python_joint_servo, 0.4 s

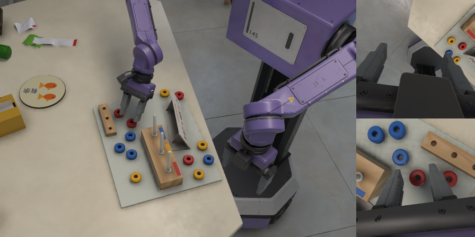R joints 85 64 76 120 -109 -64 -108, 519 -214 66, 48 12 -87, 24 -97 0, 45. L joints 147 19 19 88 -5 -79 41, 549 240 265, 0 0 -100, 0 -100 0, 94. Torso joints 701. Base. Camera 1068 460 1098, -49 -41 -77, -70 71 6
right.servo_j([1.483, 1.119, 1.318, 2.091, -1.905, -1.122, -1.880])
right.gripper.move(0.045)
left.servo_j([2.572, 0.323, 0.331, 1.533, -0.094, -1.379, 0.718])
left.gripper.move(0.094)
torso.move(0.701)
base.move(0.000, 0.000, 0.000)

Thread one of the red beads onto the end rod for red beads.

right.servo_j([1.477, 1.115, 1.313, 2.087, -1.917, -1.114, -1.880])
